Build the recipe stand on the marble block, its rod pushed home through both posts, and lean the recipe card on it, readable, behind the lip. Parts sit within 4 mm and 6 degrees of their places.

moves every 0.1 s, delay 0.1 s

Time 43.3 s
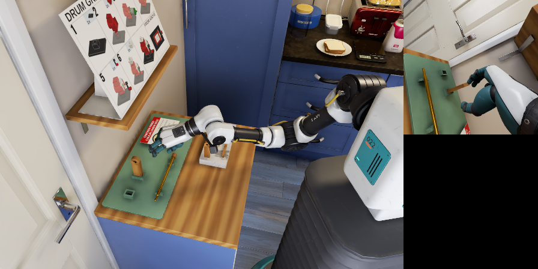C544 R463707443450585518423466446046t515516625i523577626m506577626r490540566l478539559e580698454

R482506496517475498500
R482506498516475499500
R483505499515475500500
R485504499513477500500
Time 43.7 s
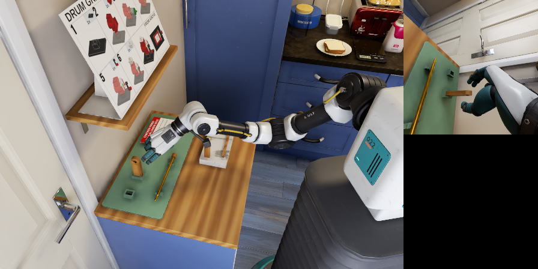C544 R454710441445581520448486416046t515516625i523577626m506577626r490540566l478539559e568693453

R488501499510480501500
R492499498506485501500
R496498499503492501500
hold
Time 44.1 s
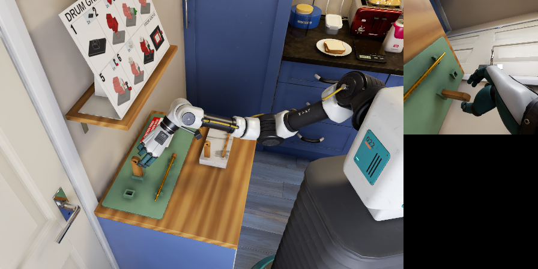C544 R448712441439578515475499403046t515516625i523577626m506577626r490540566l478539559e559688451

hold
hold
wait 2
R503498500
hold
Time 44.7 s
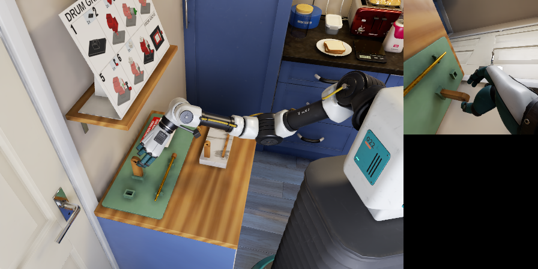C544 R448712441438577514477500403046t515516625i523577626m506577626r490540566l478539559e558687451

hold
hold
R499501500t500505500i500495500m500494500
R496505500501500500500
